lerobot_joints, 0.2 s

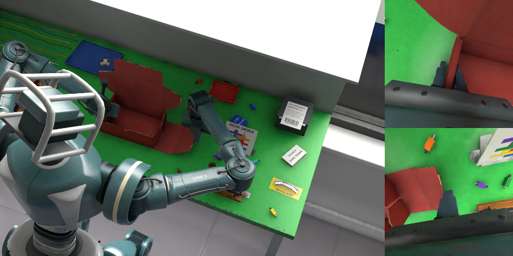R joints 83 55 -86 104 -95 89 -134, 455 -265 62, 0 -1 -100, 3 -100 1, 0. L joints 98 25 -118 115 -125 74 -76, 464 96 23, 50 11 -86, 8 -99 -8, 15. Torso joints 326. Base. Camera -507 -585 1511, 55 20 -81, 38 -93 3
{"right_j1.pos": 82.8, "right_j2.pos": 55.4, "right_j3.pos": -86.5, "right_j4.pos": 103.6, "right_j5.pos": -94.9, "right_j6.pos": 89.1, "right_j7.pos": -133.6, "right_grip.pos": 0, "left_j1.pos": 98.1, "left_j2.pos": 24.8, "left_j3.pos": -118.4, "left_j4.pos": 115.0, "left_j5.pos": -125.5, "left_j6.pos": 73.7, "left_j7.pos": -75.9, "left_grip.pos": 14, "t1.pos": 326.3, "forward.pos": 0.0, "left.pos": 0.0, "turn_left.pos": 0.0}

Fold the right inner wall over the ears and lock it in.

{"right_j1.pos": 84.4, "right_j2.pos": 53.1, "right_j3.pos": -85.4, "right_j4.pos": 104.1, "right_j5.pos": -93.2, "right_j6.pos": 91.1, "right_j7.pos": -131.0, "right_grip.pos": 0, "left_j1.pos": 97.3, "left_j2.pos": 23.5, "left_j3.pos": -119.5, "left_j4.pos": 114.4, "left_j5.pos": -127.5, "left_j6.pos": 75.0, "left_j7.pos": -74.0, "left_grip.pos": 11, "t1.pos": 325.7, "forward.pos": 0.0, "left.pos": 0.1, "turn_left.pos": 0.0}
